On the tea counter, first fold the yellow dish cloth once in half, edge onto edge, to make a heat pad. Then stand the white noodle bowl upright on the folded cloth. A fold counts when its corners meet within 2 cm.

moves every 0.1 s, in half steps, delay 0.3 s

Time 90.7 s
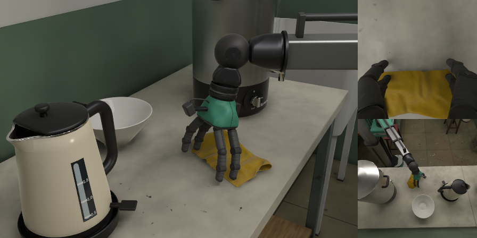C526 R512614431479597490456500590122t518431647i518569647m482571646r482430647e550554436

R503502486498538499500m500491503
R505502485498538499500m500490503
R508500484498540499500m500489503r500503501
R509500482497540501500
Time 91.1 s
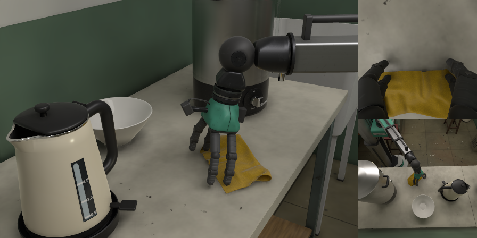C526 R513614429478597496482500598122t518431647i518569647m482572646r482430646e551554430

R511502481497540501500m500489503r500503501
R516502480497540501500
R519502477497538501500m500490503
R523502470497538501500
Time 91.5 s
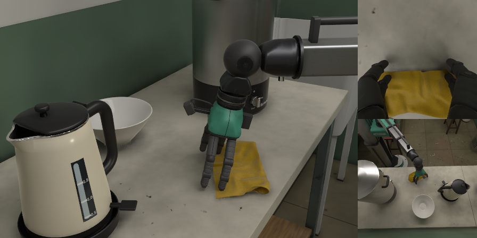C526 R515614426478597503511500599122t518431647i518569647m482570646r482432647e553554424

R529502468498538499500
R533502467498536499500
R533502467497532501500r500501501
R529502472499526502500m500489504
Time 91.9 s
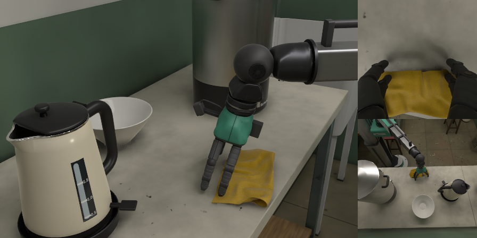C526 R520614421479597509538499593122t518431647i518569647m482570646r482432647e557554416

R521502478499516502500r500502501
R510502489497508501500
R504502495m500489503r500504501
hold
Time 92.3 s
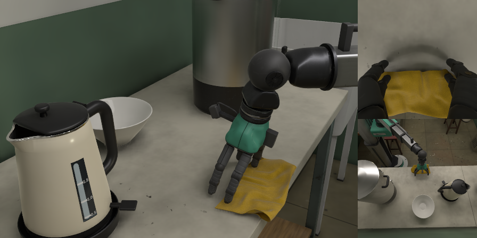C526 R526614416481597513554499584122t518431647i518569647m482570647r482429646e562554410

Rr500505501
hold
R504500495m500488503r500506502
R512500490
R519500483
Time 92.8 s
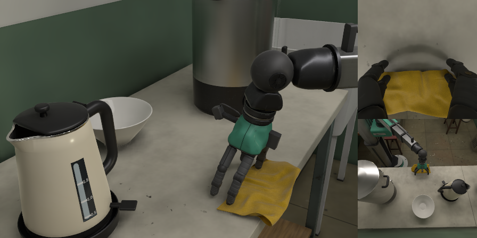C526 R527614415482598513555499584122t518431647i518569647m482570646r482429646e562554409

R524502481499502504500r500505502
R527502478
R530502477m500491503
R527502478
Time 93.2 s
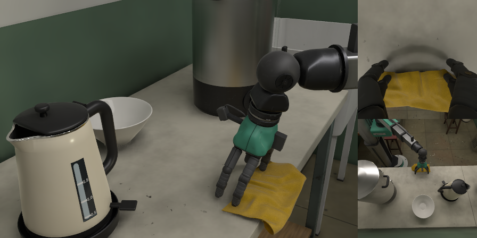C526 R530614413482597513555499584122t518431647i518569647m482567647r482431646e566554407

R527502478m500492503
R524502479
R521500484499500502500r500506502
R512500491
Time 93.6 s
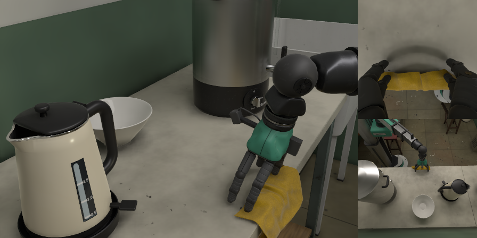C526 R536614408482597513555499583122t518431647i518569647m482569647r482430646e572554403

hold
R501502498
hold
Rr500506502
